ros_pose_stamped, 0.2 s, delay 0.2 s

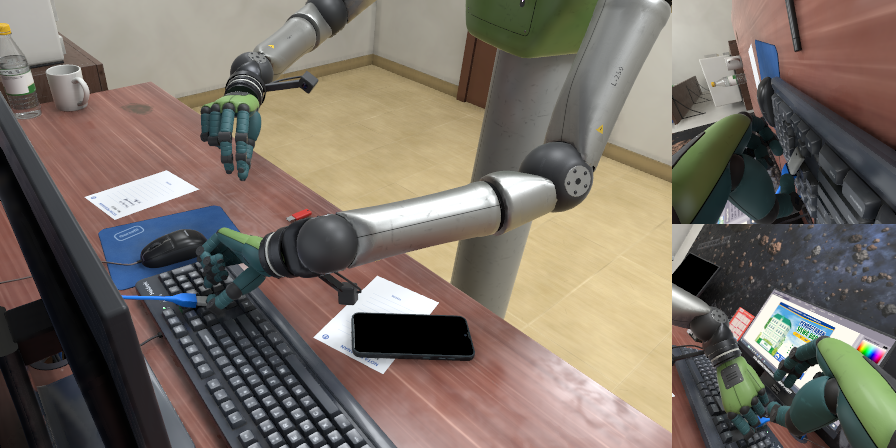R 610 110 176, 26 65 -72, 38 61 69, 25, tips 15 27 124, 24 67 125, 6 66 125, -10 40 66, -21 39 59. L 697 211 38, 82 -4 -57, 9 99 7, 13, tips 17 -27 106, 17 -67 107, 6 -43 74, -10 -40 66, -22 -39 59. Camera 761 808 558, -33 -76 -56, -92 38 4
right_pose: {position: {x: 0.6095, y: 0.1099, z: 0.1756}, orientation: {x: 0.231, y: 0.897, z: 0.374, w: 0.046}}
right_gripper: {position: 0.0249}
right_thumb: {thumb_x: 0.0150, thumb_y: 0.0269, thumb_z: 0.1244}
right_index: {index_x: 0.0238, index_y: 0.0672, index_z: 0.1254}
right_middle: {middle_x: 0.0060, middle_y: 0.0665, middle_z: 0.1254}
right_ring: {ring_x: -0.0096, ring_y: 0.0404, ring_z: 0.0662}
right_little: {little_x: -0.0209, little_y: 0.0388, little_z: 0.0593}
left_pose: {position: {x: 0.6966, y: 0.2108, z: 0.0379}, orientation: {x: 0.056, y: 0.885, z: 0.009, w: 0.463}}
left_gripper: {position: 0.0128}
left_thumb: {thumb_x: 0.0173, thumb_y: -0.0274, thumb_z: 0.1061}
left_index: {index_x: 0.0174, index_y: -0.0671, index_z: 0.1071}
left_middle: {middle_x: 0.0064, middle_y: -0.0433, middle_z: 0.0739}
left_ring: {ring_x: -0.0099, ring_y: -0.0402, ring_z: 0.0658}
left_little: {little_x: -0.0216, little_y: -0.0392, little_z: 0.0592}

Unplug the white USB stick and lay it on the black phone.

right_pose: {position: {x: 0.6092, y: 0.1090, z: 0.1757}, orientation: {x: 0.231, y: 0.897, z: 0.374, w: 0.046}}
right_gripper: {position: 0.0246}
right_thumb: {thumb_x: 0.0150, thumb_y: 0.0270, thumb_z: 0.1244}
right_index: {index_x: 0.0238, index_y: 0.0667, index_z: 0.1247}
right_middle: {middle_x: 0.0060, middle_y: 0.0664, middle_z: 0.1255}
right_ring: {ring_x: -0.0097, ring_y: 0.0406, ring_z: 0.0662}
right_little: {little_x: -0.0215, little_y: 0.0388, little_z: 0.0590}
left_pose: {position: {x: 0.6986, y: 0.2106, z: 0.0242}, orientation: {x: 0.057, y: 0.877, z: 0.013, w: 0.477}}
left_gripper: {position: 0.0140}
left_thumb: {thumb_x: 0.0173, thumb_y: -0.0262, thumb_z: 0.1063}
left_index: {index_x: 0.0173, index_y: -0.0669, index_z: 0.1082}
left_middle: {middle_x: 0.0064, middle_y: -0.0432, middle_z: 0.0742}
left_ring: {ring_x: -0.0100, ring_y: -0.0407, ring_z: 0.0659}
left_little: {little_x: -0.0211, little_y: -0.0394, little_z: 0.0594}
